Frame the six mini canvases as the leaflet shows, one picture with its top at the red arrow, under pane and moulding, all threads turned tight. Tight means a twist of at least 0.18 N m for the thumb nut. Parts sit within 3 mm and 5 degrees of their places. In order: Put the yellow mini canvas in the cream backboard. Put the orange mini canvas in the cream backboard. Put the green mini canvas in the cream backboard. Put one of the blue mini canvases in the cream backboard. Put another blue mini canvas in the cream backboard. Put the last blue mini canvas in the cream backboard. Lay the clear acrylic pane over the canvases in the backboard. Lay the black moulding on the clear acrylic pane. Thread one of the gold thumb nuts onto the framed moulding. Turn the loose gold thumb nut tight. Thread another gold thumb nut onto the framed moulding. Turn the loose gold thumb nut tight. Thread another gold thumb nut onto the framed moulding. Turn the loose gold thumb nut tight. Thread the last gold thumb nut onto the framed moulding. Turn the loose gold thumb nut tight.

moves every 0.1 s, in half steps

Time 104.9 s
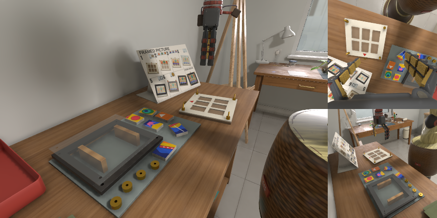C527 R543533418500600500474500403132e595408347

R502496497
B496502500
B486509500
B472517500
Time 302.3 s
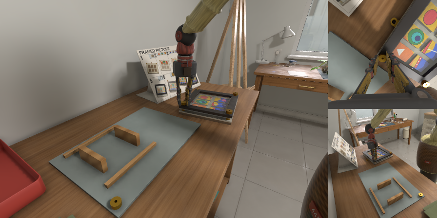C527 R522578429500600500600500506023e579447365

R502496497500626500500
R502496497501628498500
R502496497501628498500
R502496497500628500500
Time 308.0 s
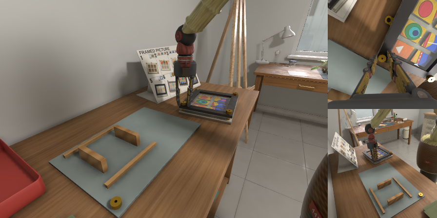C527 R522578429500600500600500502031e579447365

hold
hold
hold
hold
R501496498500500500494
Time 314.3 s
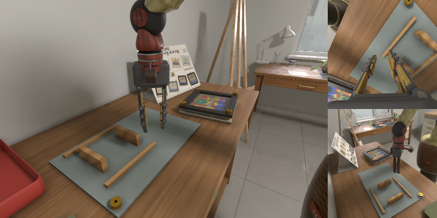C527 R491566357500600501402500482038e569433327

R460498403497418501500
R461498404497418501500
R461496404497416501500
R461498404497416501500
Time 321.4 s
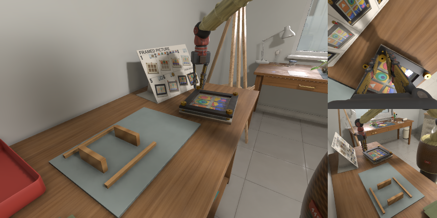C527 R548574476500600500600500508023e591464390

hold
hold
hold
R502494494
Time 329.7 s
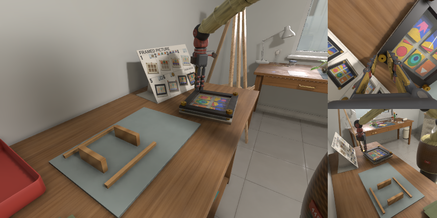C527 R548577480500600500533500406031e591468392

R502496497500374500500
R501494498499372502500
R502496497499372502500
R501496498500380500488
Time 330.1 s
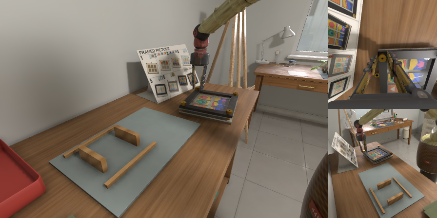C527 R548577480500600500594500467031e591468392

R502496497500422500500
hold
hold
R502496497502500501500
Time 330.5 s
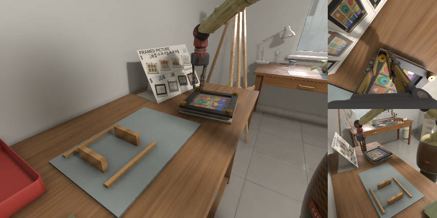C527 R548577480500600500600500500024e591468392

hold
hold
R502496497500500500495
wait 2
R502496497500550500500
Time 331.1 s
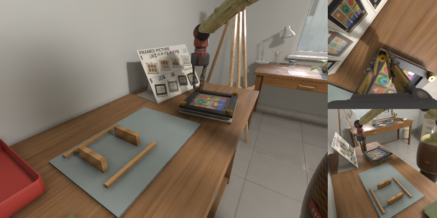C527 R548577480500600500600500500023e591468392

R502496497500600500500
R502496497500626500500
R502496497500626500500
R502496497500628500500
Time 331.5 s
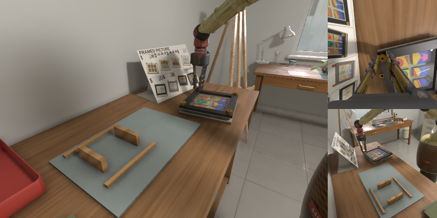C527 R548577480500600500572500430023e591468392

R502496497500628500500
R502496497500628500500
R501496496500628500500
R501496496500628500500
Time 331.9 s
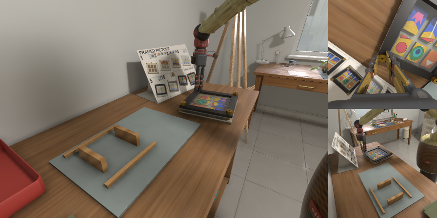C527 R548577480500600500490500401023e591468392

R501496496500628500500
R501496496500628500500
R501496496500628500500
R501496496500628500500
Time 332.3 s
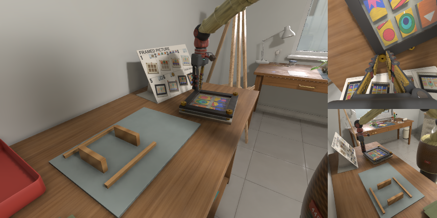C527 R548577480499600500416500446023e591468392

R501496496498626499500
R501496496498626499500
R501496496501628498500
R501496496501628498500
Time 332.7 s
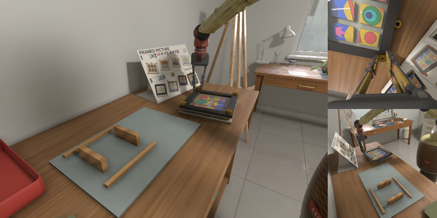C527 R548577480500600500405500532023e591468392

R501496496500628500500
R501496496500628500500
R501496496500628500500
R501496496500628500500
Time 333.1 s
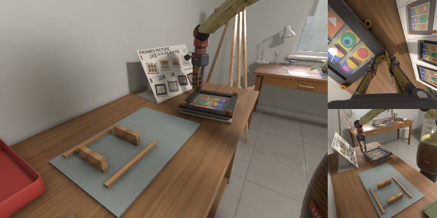C527 R548577480500600500466500594023e591468392

R501496496500628500500
R499496497500628500500
R499496497500620500510
R499496497500578500509
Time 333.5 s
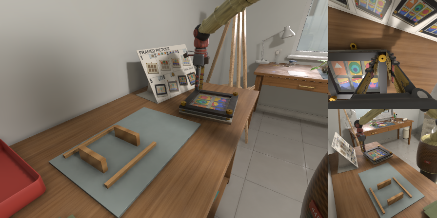C527 R548577480500600500551500586023e591468392

hold
hold
R502496497501500498500
hold
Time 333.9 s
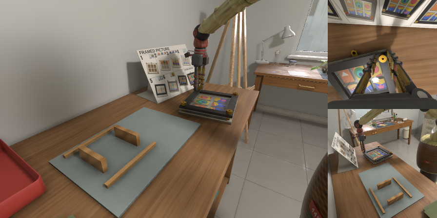C527 R548577480500600500562500578032e591468392

R502496497
hold
hold
R502496497499450502500
R502496497499400502500
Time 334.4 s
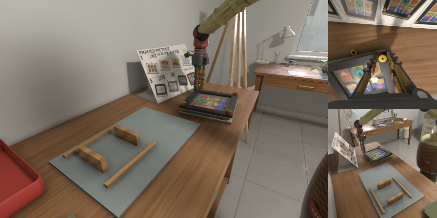C527 R548578480500600500554500584032e591468392

R504496498500374500500
R502496497502372501500
R502496497499372502500
R502494497499372502500
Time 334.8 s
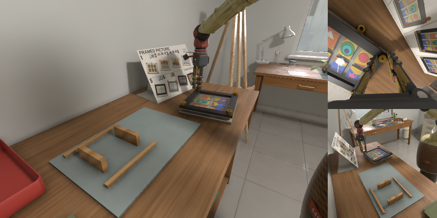C527 R548578480500600500468500595032e591468392

R501494498500374500500
R501496498500374500500
R502496497500372500500
R502496497500372500500
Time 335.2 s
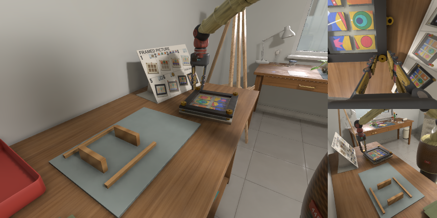C527 R548578480500600500406500534032e591468392

R502496497500372500500
R502496497500372500500
R502496497499372502500
R502496497499372502500
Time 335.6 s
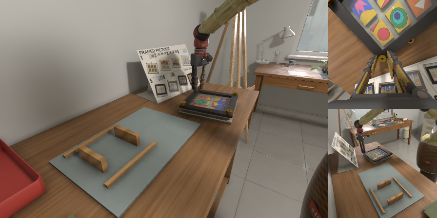C527 R548577480500600500415500447032e591468392

R501496498500372500500
R501496498500374500500
R501496496500374500500
R502496497500372500500
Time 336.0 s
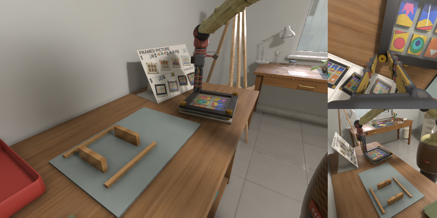C527 R548578480500600500488500401032e591468392

R502496497500372500500
R501496498500372500500
R501496498499372502500
R501494498499372502500
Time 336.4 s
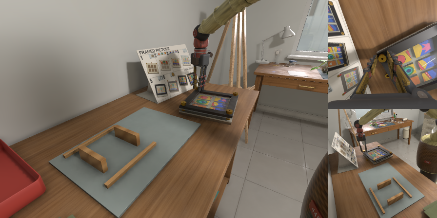C527 R548578480500600500570500429032e591468392

R502496497501374503500
R501496496502382501488
R502494497500422500500
R502496497500468500500
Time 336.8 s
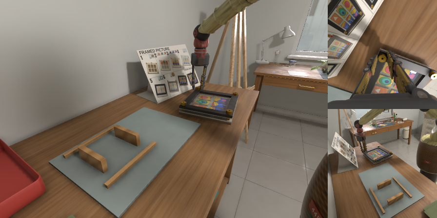C527 R548577480500600500600500498032e591468392

R502496497
hold
R502494497500500500500
hold
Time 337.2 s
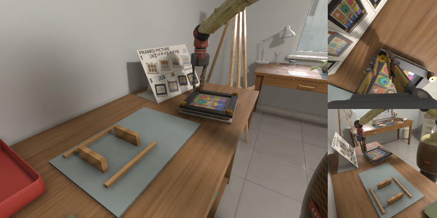C527 R548578480500600500600500501023e591468392

hold
R502494497500500500496
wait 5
R502494497500550500500
R502494497501600498500
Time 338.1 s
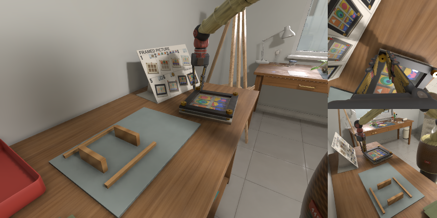C527 R548578480500600500598500479023e591468392

R502494497501626498500
R502494497501626498500
R502494497500628500500
R503494495500628500500
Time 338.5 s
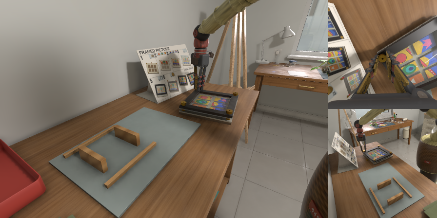C527 R548578480500600500545500410023e591468392

R503494495500628500500
R503494495500628500500
R503494495500628500500
R501494496500628500500
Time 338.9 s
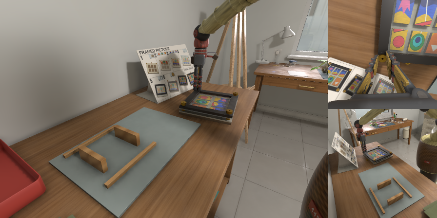C527 R548578480500600500458500409023e591468392

R501494496500628500500
R501494496500628500500
R501494496500628500500
R501494496501628498500
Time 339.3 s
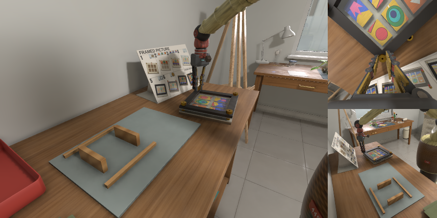C527 R548578480500600500403500477023e591468392

R501494496501628498500
R501494496500628500500
R501494496500626500500
R499494497500626500500
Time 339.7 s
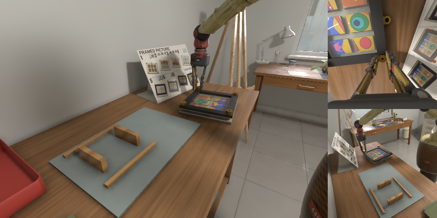C527 R548578480500600500421500561023e591468392

R499494497500628500500
R501494498500628500500
R501494498500628500500
R501494498501628498500
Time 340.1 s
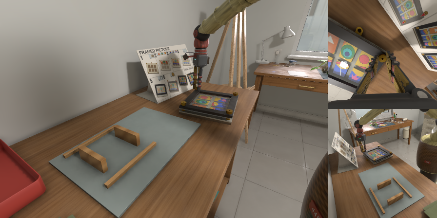C527 R548578480500600500499500600023e591468392

R501494498501628498500
R501494498501620498510
R502494497502578501509
R502494497502532501500
